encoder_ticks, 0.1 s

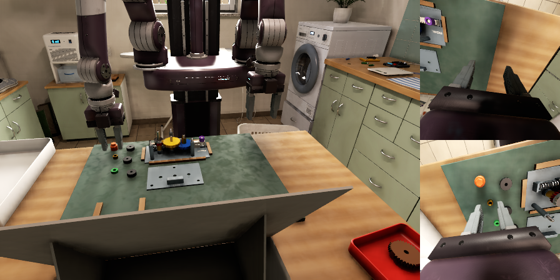R joints 24 20 38 108 3 15 -28, 342 -312 61, 0 2 -100, 0 100 2, 34. L joints -9 13 26 113 0 29 9, 380 135 148, 0 0 -100, 0 100 0, 65. Torso joints 792. Base. Camera 1026 -135 444, -86 15 -49, 17 99 1
2324,2275,2481,3275,2086,2213,1734,34,1943,2197,2339,3329,2053,2374,2146,65,792,0,0,2048

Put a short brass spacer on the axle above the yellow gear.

2323,2285,2487,3269,2071,2199,1750,34,1943,2197,2339,3329,2052,2375,2147,65,792,0,0,2048
